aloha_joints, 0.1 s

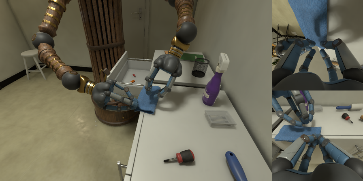R joints 70 43 -88 80 111 -35 60, 819 -276 835, 67 68 -32, 35 -66 -67, 0, tips 0 -10 181, 8 0 183, -1 10 181, -12 2 179. L joints 5 76 -99 49 113 -51 -68, 837 -176 863, 3 -56 -83, 18 82 -55, 29, tips 0 24 179, 24 0 179, 0 -24 179, -24 0 179. Torso joints 352. Camera 1188 -504 1223, -67 45 -59, 56 83 -1
[0.088, 1.327, -1.723, 0.852, 1.978, -0.883, -1.184, 0.15, 0.000, 0.024, 0.179, 0.024, 0.000, 0.179, 0.000, -0.024, 0.179, -0.024, 0.000, 0.179, 1.230, 0.753, -1.543, 1.392, 1.930, -0.614, 1.047, 0.00, 0.000, -0.010, 0.181, 0.008, 0.000, 0.183, -0.001, 0.010, 0.181, -0.012, 0.002, 0.179, 0.352]

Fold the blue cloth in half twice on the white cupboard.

[0.023, 1.321, -1.688, 0.744, 1.994, -0.914, -1.229, 0.14, 0.000, 0.025, 0.180, 0.025, 0.000, 0.180, 0.000, -0.024, 0.180, -0.024, 0.000, 0.179, 1.251, 0.755, -1.563, 1.419, 1.909, -0.591, 1.079, 0.00, 0.000, 0.026, 0.154, -0.045, 0.000, 0.139, 0.000, -0.038, 0.138, 0.033, 0.000, 0.141, 0.352]
